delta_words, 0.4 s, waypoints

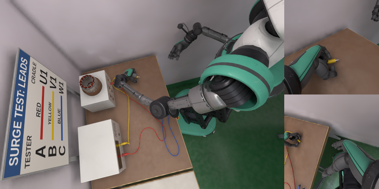R 148 808 569, -41 51 -76, -30 71 64, 96, tips 15 -12 123, 21 106 124, 4 106 125, -13 107 122, -28 104 102. L -122 905 479, 40 91 3, 7 0 -100, 15, tips 17 -26 106, 17 -68 108, 6 -44 74, -10 -41 66, -21 -39 60. Base. Camera 1751, -8 93 35, 100 9 0

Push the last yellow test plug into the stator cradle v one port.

R right 0 L right 0 tipaway 0 close 6t500496500i500505500m500500499r500500499l500500500 B500500500
